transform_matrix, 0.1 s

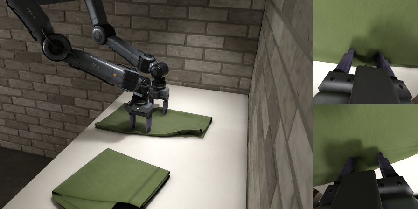R 476 -37 17, 0 0 -100, 100 -1 0, 65. L 480 160 17, 0 0 -100, -100 2 0, 64. Base. Camera 951 -1037 658, -34 84 -43, 92 38 3
right matrix: 0.013 1.000 0.003 0.476 1.000 -0.013 0.005 -0.037 0.005 0.003 -1.000 0.017; gripper: 0.065
left matrix: -0.016 -1.000 0.004 0.480 -1.000 0.016 -0.001 0.160 0.001 -0.004 -1.000 0.017; gripper: 0.064
base: 0.000 0.000 0.000

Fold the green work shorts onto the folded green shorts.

right matrix: 0.013 1.000 0.003 0.474 1.000 -0.013 -0.004 -0.037 -0.004 0.003 -1.000 0.015; gripper: 0.059
left matrix: -0.016 -1.000 0.004 0.478 -1.000 0.016 -0.001 0.160 0.001 -0.004 -1.000 0.015; gripper: 0.059
